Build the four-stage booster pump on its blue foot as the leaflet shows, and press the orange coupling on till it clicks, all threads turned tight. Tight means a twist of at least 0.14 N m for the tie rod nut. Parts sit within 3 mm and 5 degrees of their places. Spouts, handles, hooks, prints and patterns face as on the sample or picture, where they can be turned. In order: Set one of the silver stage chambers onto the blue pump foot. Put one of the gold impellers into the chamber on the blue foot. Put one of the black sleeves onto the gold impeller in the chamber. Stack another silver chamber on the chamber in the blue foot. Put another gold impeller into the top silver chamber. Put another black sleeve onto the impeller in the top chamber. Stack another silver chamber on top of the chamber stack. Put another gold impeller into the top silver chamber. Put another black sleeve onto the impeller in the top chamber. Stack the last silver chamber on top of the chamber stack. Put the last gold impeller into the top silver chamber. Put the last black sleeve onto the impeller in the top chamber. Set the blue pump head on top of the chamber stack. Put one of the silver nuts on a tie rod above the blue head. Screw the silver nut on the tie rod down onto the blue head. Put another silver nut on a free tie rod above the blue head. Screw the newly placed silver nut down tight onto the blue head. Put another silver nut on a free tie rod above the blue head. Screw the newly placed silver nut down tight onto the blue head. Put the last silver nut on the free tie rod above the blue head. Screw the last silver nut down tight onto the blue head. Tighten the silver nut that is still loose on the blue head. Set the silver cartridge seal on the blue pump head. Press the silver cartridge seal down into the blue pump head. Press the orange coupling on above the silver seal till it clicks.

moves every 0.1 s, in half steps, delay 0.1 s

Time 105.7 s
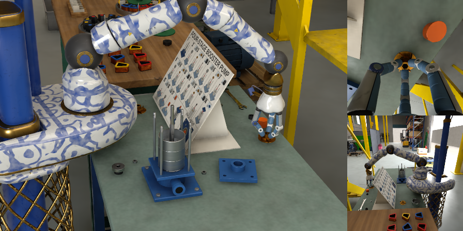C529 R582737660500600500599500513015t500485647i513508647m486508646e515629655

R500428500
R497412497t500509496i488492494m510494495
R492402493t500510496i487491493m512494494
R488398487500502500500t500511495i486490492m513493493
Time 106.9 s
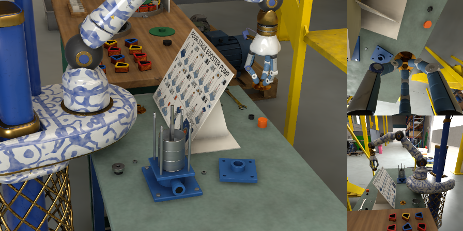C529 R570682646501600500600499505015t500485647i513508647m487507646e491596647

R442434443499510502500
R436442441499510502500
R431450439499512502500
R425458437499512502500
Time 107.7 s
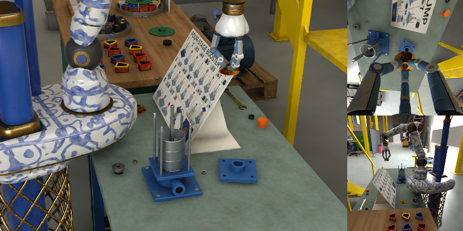C529 R540660620500600500599500490015t500485647i513508647m487507646e462581640

R412496443499510502500
R412500443499510502500
R412500443499510502500
R415506446499510502500
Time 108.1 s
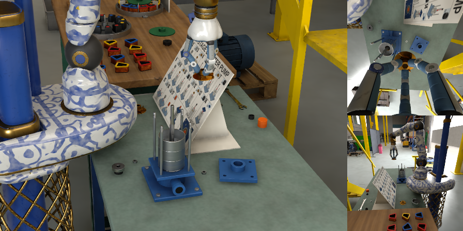C529 R520659607500600500598500481015t500485647i513508647m487507646e447578638

R424520451499510502500
R441534462497508501500
R464548476
R483548489499502502500
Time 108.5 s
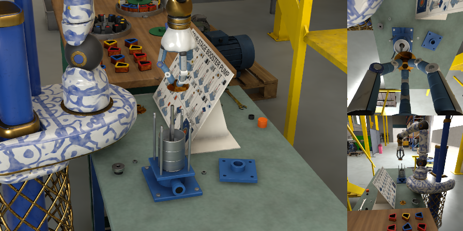C529 R504663597500600500597500475015t500485647i513508647m487507646e438577638

R495536496
R498520499
hold
hold
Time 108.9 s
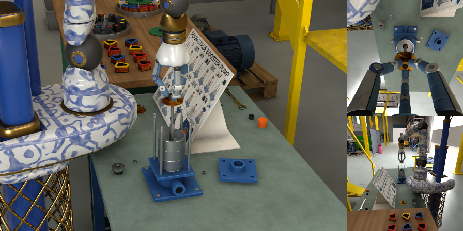C529 R502671595500600500596500474015t500485647i513508647m487507646e440577638

R502500501
hold
hold
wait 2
R500508500500502500500
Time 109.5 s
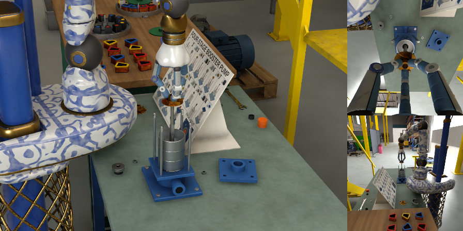C529 R502672595500600500596500474015t500485647i513508647m487507646e440577638

R502516501500504500500
R503518499
R500520500500502500500
R500530500
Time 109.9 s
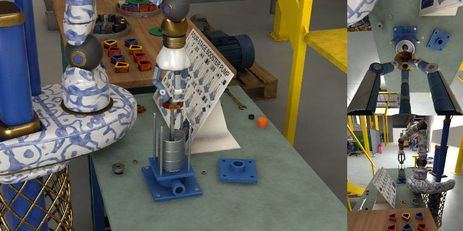C529 R502675595499600500596500472015t500485647i513508647m487507646e442577638

R500542500
R500550500
R498550499
R498540499
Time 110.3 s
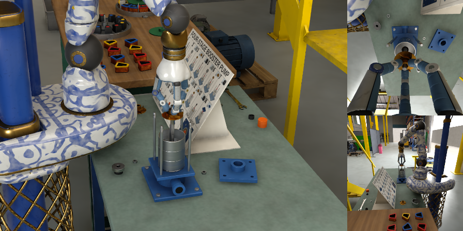C529 R502684595499600500596501471015t500485647i513508647m487507646e447578636

R500530500
R500528500
R500534500
R500540500
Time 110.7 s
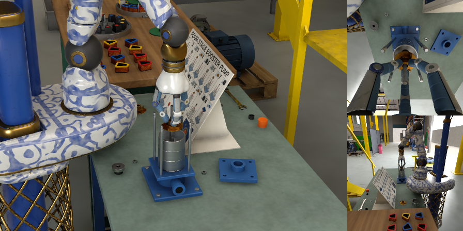C529 R502692595499600500596501472015t500485647i513508647m487507646e452578635

R500542500
R498536499
R500526500t500509496i490493495m510494495
R500512500t500503499i496497499m503498499
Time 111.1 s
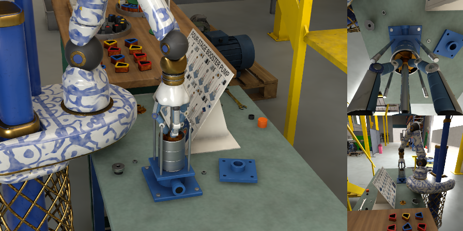C529 R502701595499600500596501472015t500485647i513508647m487508646e459580633

Rt500499500i501500500m499500500
Rt500499500i501500500m499501500
Rt500498499i501501499m498501499
Rt500498499i502501499
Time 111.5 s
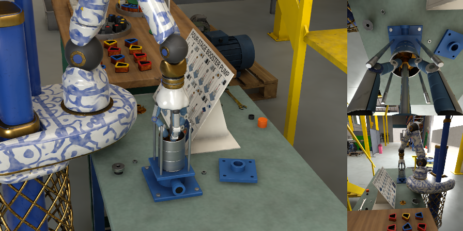C529 R502702595500600500596500472018t500483647i515509648m485508647e460581633

R500500500t500496500i504502500m497502500
Ri503502500
hold
hold
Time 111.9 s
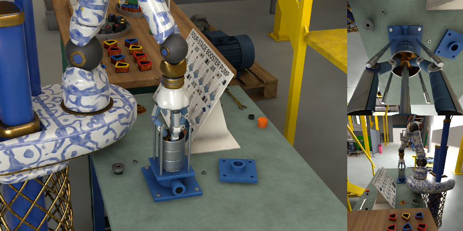C529 R502702595500600500596500472025t500480647i518510647m483510646e460581633

hold
Rm499500500
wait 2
R500486500
R500468500
R500442500
R500422500
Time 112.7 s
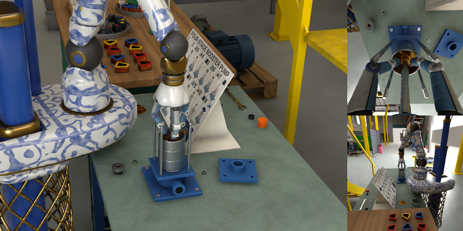C529 R502699595500600500596500471026t500479647i518511647m482510646e458580634

R500408500
R504400501
R509398510500496500500
R517404523500492500500t500497500i502501500m498502500
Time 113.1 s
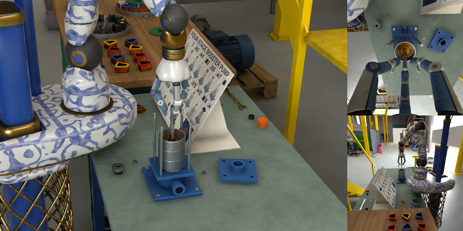C529 R502679595500600499596500472026t500479647i518511647m482510646e444577637

R531418543502486501500
R547438559502480501500t500498500
R556462574499476502500
R560480581500474500500
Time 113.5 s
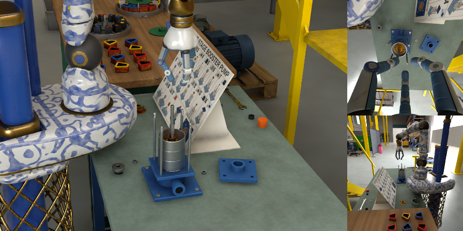C529 R508661604500600499598500481030t500476647i520511647m480512646e438577639

R561494584502474501500
R561500584502474501500
R561502584503474499500
R560504586503474499500
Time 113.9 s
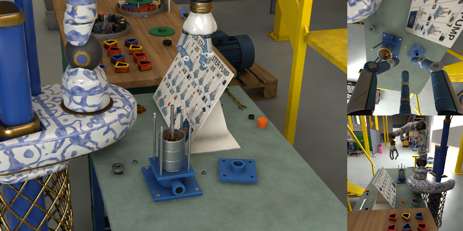C529 R522659622499600499600501501031t500476647i520512647m480512646e445577640

R559508583501474498500
R562512582501474498500
R559516583503474499500
R560522581503474499500
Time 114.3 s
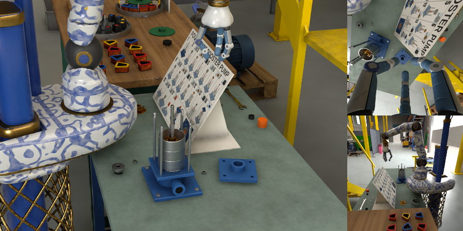C529 R535660641500600499598500521031t500476647i520512647m480512646e456579643

R559526579501474498500
R559530579501474498500
R557534578501474498500
R556538575501476498500
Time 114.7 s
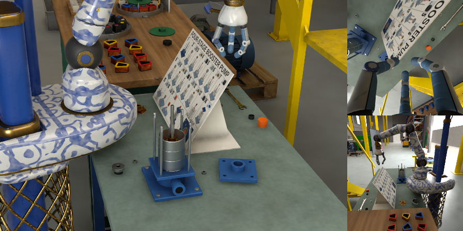C529 R548666659500600499592501540031t500476647i520512647m480512646e470584649

R556544575503476499500
R554548573503476499500
R552552568501478498500
R548560562501480498500
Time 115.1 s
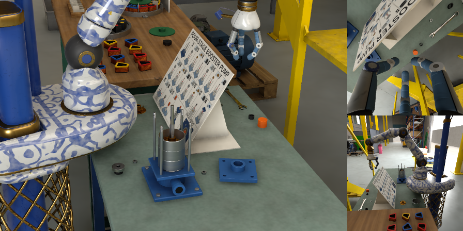C529 R560675676499600500583501556031t500476647i520512647m480512646e484593656

R542568555501482498500
R538574548501484498500
R529580536501488498500
R522584527501492498500
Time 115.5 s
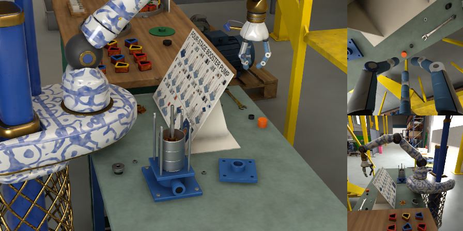C529 R569690689499600500574501567031t500476647i520512647m480512646e497605663

R517586519501494498500
R511588510501496498500
R505588504
R502584501
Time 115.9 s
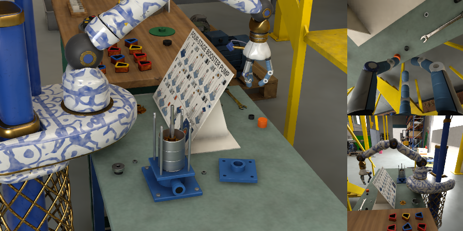C529 R573709694499600499570501571031t500476647i520512647m480512646e504615667

R500576500
R498566499
R498548499
R500530500
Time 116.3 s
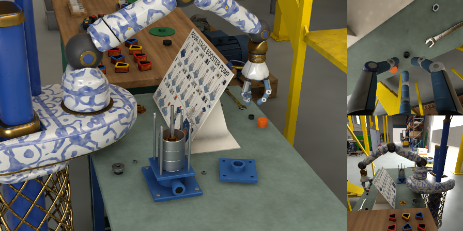C529 R573726694500600500570501571031t500476647i520512647m480512646e508623668

R500514500
hold
hold
hold
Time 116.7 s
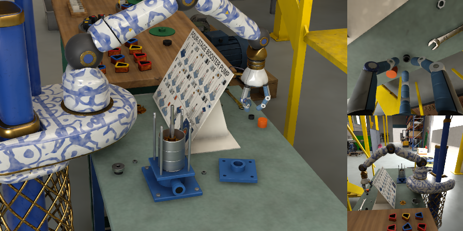C529 R573731694500600500570500571031t500476647i520512647m480512646e509625669

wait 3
R502510501
R503520503
R505530504
R505536504
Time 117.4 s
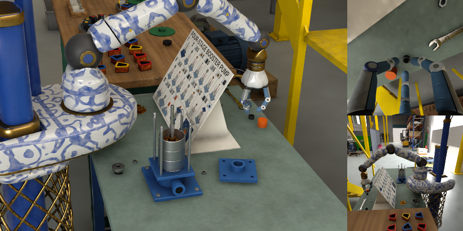C529 R574733695500600500570500571031t500476647i520512647m480512646e510627669

R503532503
R501522503
hold
hold
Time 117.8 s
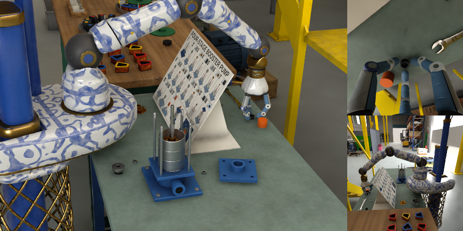C529 R574740696500600500570500571031t500476647i520512647m480512646e511632670

hold
Rt500506500i495497500m504497500
hold
Rt500506500i495497500
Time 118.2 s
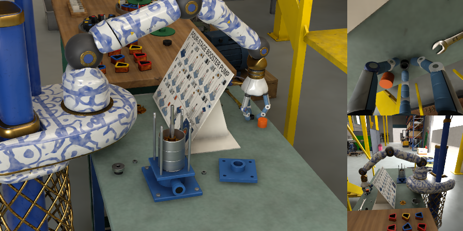C529 R574740696500600500570500571026t500479647i518511647m481511647e511632670

Rt500506500i495497500m504498500
Rt500505500i495497500m504498500
Rt500501499i499499499m504498500
Rt500503498i495497497m504498498
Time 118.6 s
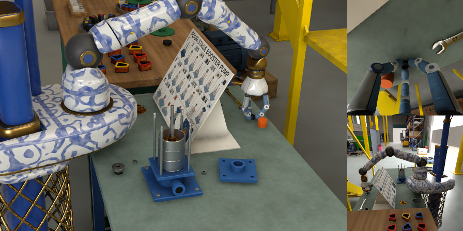C529 R574740696500600500570500571017t500485648i514508648m484509647e511632670

Rt500507496i491495494m508495495
Rt500510495i487493493m511494493
Rm510494494
R500492500t500509496i489494494
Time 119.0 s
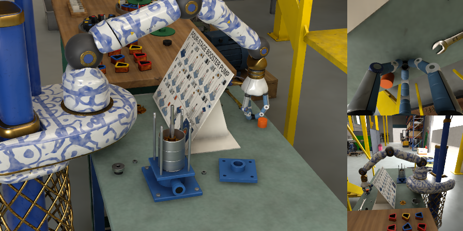C529 R574740696500600500570500571015t500485646i513508646m485508646e511632670

R500478500
R498456499
R500432500
R499412496
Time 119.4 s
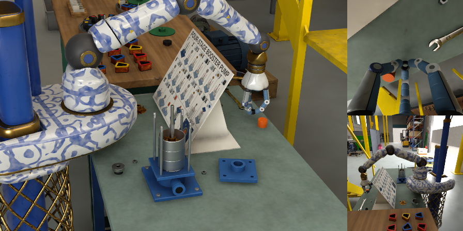C529 R574733695500600500570500571015t500485646i513508646m485508646e510629670

R496402492
R493398485500504500500
R489400477499508502500
R482404468499510502500
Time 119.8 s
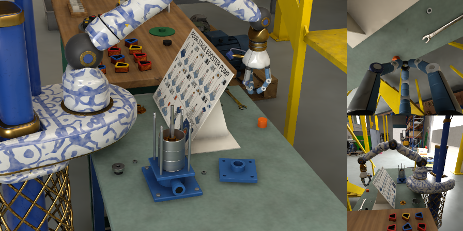C529 R573711693501600500572499570015t500485646i513508646m485508646e505616667

R479406458499512502500
R474412448499516502500
R472420443499518502500
R469424438500520500500
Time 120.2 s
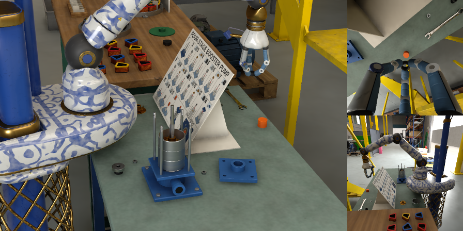C529 R568691683500600500579500562015t500485646i513508646m485508646e496603661

R465428432499522502500
R463434427499522502500
R461438426499522502500
R457442425499524502500i490493495
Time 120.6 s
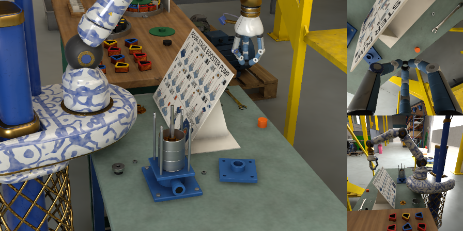C529 R560676668501600500588499548015t500485646i513508646m485508646e484592654

R453448424497524501500
R449454422497524501500
R446460421499524502500
R442468419499524502500
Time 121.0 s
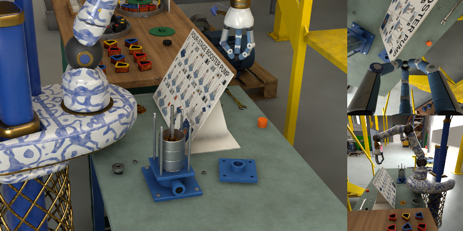C529 R549664651501600500595499532015t500485646i514508646m485508646e471584647

R438474418499526502500
R436482419499526502500
R434488419499524502500
R433494421497524501500
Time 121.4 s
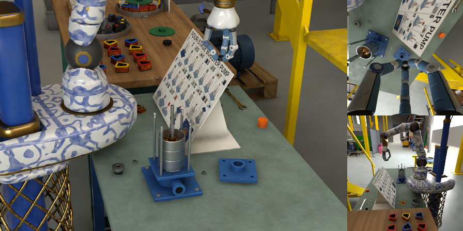C529 R535659633500600500599500513015t500485646i514508647m486508646e458579642

R432498422497524501500
R432500422499522502500
R430500422499522502500
R430500422499524502500
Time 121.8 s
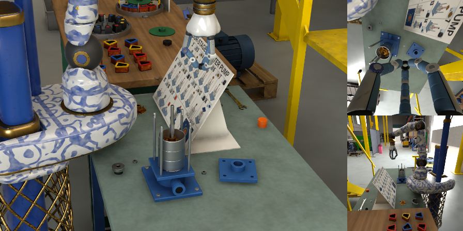C529 R520659616500600500600500495015t500485646i514508647m486508646e446577640

R434502425499524502500
R440516431497520501500
R450534444497516501500
R466546460499512502500
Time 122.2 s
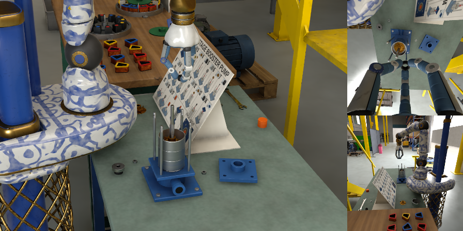C529 R506662600500600500598500479015t500485646i514508647m486508646e438577639

R481554476500508500500
R491550490
R495536496497502501500
R498520499
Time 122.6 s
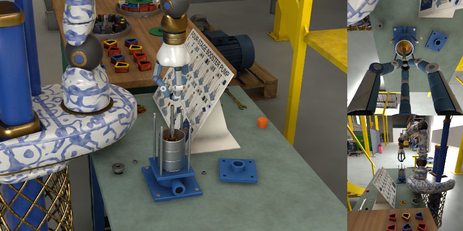C529 R502672596500600500597500474015t500485646i514508647m486508646e440577638

R500508500
hold
hold
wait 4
R500508500
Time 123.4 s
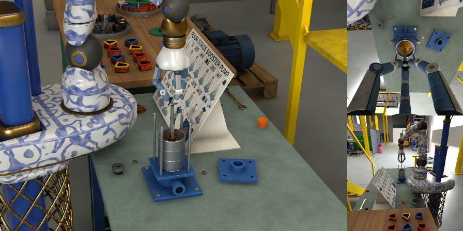C529 R502674595500600499596500474015t500485646i514508647m486508646e441577638

R499516502
R497520501
R498524499
R501540498
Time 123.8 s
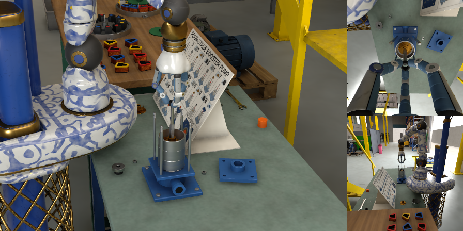C529 R502677596500600499596500474015t500485646i514508647m486508646e443577637

R500556500
R500566500
R500570500
R500558500
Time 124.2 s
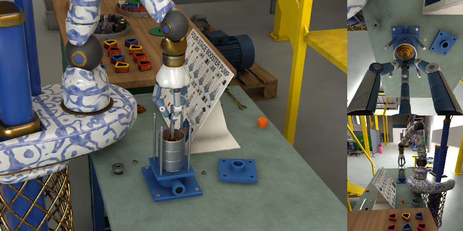C529 R502689595499600499597500474015t500485646i514508647m486508646e450578636

R500540500
R500524500
R500516500i488494494m509494495
R500514500
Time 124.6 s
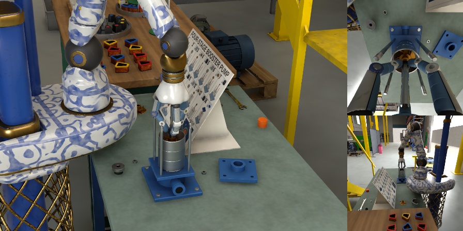C529 R502699596499600499597500474015t500485646i514507647m486508646e458580634

R500512500t500506498i491495496m507495497
Rt500502499i497498499m503499499
Rt500499500i501500500m500501500
Ri502500500m499501500
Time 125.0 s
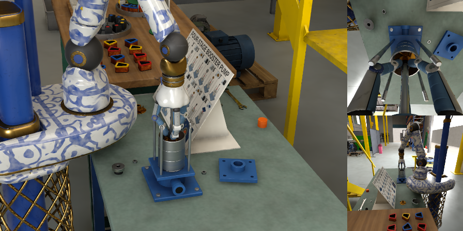C529 R502701596500600499597500474016t500485647i514508647m485508646e460580634

Rt500498500i502501500
Rt500498500i502501500m498501500
Rt500495500i504503500m496502500
hold
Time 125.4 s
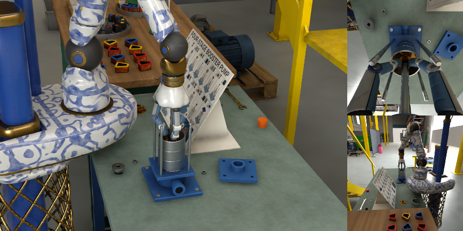C529 R502701596500600499597500474021t500482647i516509647m484509646e459580634

Rm498501500
hold
hold
hold
R500486500
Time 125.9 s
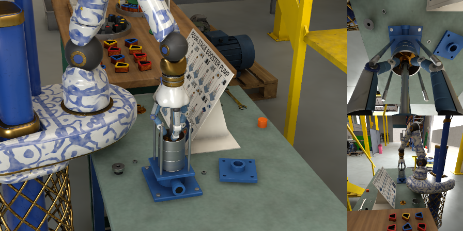C529 R502701596500600499597500474029t500478647i520511647m481511646e459580634

R500468500
R500442500
R500422500
R499408502
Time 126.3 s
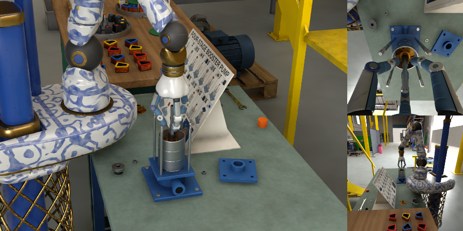C529 R502692596500600499597500474029t500478647i520511647m481511646e454579635

R497404509501498503500t500503500i497498500m502499501
R485422537500494506500t500502500i497498499m501499500
R473450569499490508500t500505498i493496497m506497498
R464476587498488510500t500501500i499500500m501500500
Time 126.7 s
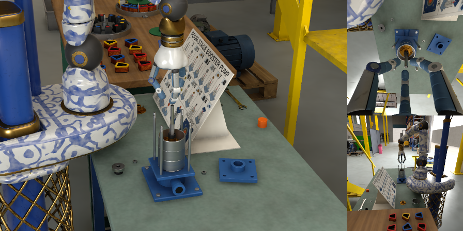C529 R499674601498600499597502476024t500480647i517510647m482510647e438577638

R460494594498488512500t500503499i496498499m504498499
R461502596499488515500t500500501i501501501m500500501
R460504598501488515500t500501499i498499499m502498499e467504509
R458508598502486513500t500505498i494497497m506496497e473504509
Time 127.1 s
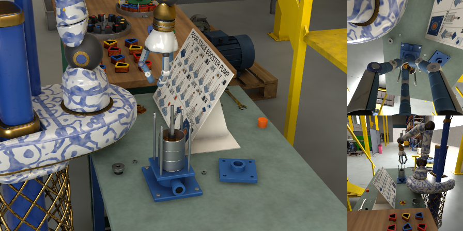C529 R491672622490599496598510485019t500482646i514509646m485509646e425578640

R458512598502486513500t500500501i501500501m500500501e480504503
R458514598502488513500
R461514596502488513500i504502502m497502502
R459516596502488513500t500499500
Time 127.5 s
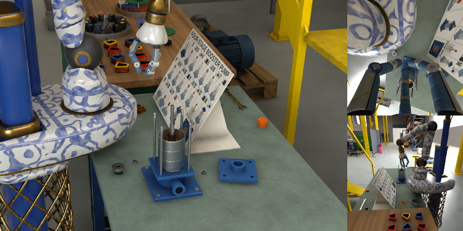C529 R482674643481598494598519495017t500483647i514508646m486508647e420579641

R459518596503488514500
R459518596503488514500
R461518596503488514500
R460518598503488514500
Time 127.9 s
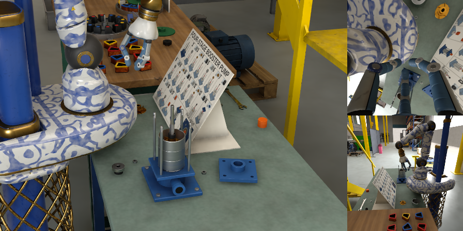C529 R473678664473596491596528504019t500482647i515509647m485509647e423578641

R459520596503488514500
R459520596503490514500
R461522596505490515500
R463530591505490515500
